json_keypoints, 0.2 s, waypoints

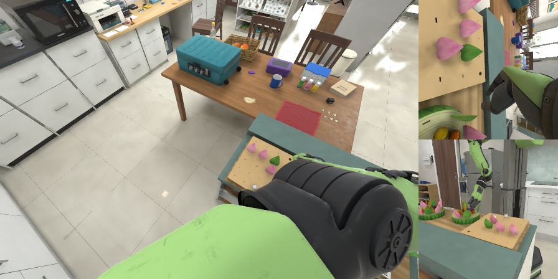R 137 -596 147, -45 -42 -79, 85 -47 -23, 7, tips 15 31 125, 15 63 125, 7 43 74, -10 40 66. Base. Head -28 58. Camera 111 -33 897, 47 -25 -85, -47 -88 0
{"arm": {"points": [191.1, -545.6, 242.1, 125.6, -589.5, 150.6, 149.0, -602.4, 144.2], "thumb": [15.4, 30.6, 124.6], "index": [15.2, 63.1, 125.2], "middle": [6.5, 43.0, 73.9], "ring": [-9.9, 40.3, 65.9]}, "base": [0.0, 0.0, 0.000], "head": [-0.490, 1.011]}

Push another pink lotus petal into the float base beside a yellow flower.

{"arm": {"points": [232.7, -537.7, 241.6, 162.7, -576.8, 151.1, 184.4, -593.5, 145.9], "thumb": [15.4, 30.7, 124.5], "index": [15.0, 62.9, 125.2], "middle": [6.5, 43.4, 73.4], "ring": [-9.8, 40.3, 66.0]}}
